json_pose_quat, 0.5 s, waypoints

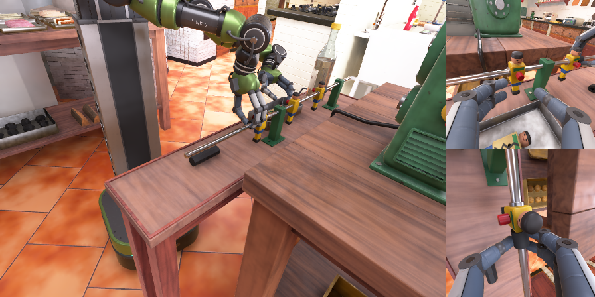R 526 194 116, 41 6 -91, 90 15 42, 15, tips 0 -17 143, 12 17 146, -12 13 145. L 425 416 114, 91 -24 -35, -26 -97 0, 43, tips 0 31 145, 12 -29 147, -12 -29 147. Base. Camera 983 -237 466, -65 48 -58, 55 83 6
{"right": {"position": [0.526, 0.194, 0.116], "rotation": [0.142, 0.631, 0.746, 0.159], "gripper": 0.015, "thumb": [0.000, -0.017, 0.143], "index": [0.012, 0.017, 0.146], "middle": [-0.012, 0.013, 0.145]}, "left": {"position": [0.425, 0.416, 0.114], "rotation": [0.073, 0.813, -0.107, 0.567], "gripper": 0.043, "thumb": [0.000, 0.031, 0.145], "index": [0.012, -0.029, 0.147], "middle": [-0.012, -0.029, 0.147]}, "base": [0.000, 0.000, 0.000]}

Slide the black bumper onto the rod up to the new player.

{"right": {"position": [0.524, 0.205, 0.117], "rotation": [0.139, 0.627, 0.749, 0.163], "gripper": 0.001, "thumb": [0.000, 0.003, 0.134], "index": [0.012, -0.002, 0.138], "middle": [-0.012, -0.002, 0.138]}, "left": {"position": [0.425, 0.418, 0.114], "rotation": [0.074, 0.813, -0.107, 0.567], "thumb": [0.000, 0.032, 0.145], "index": [0.012, -0.030, 0.146]}}
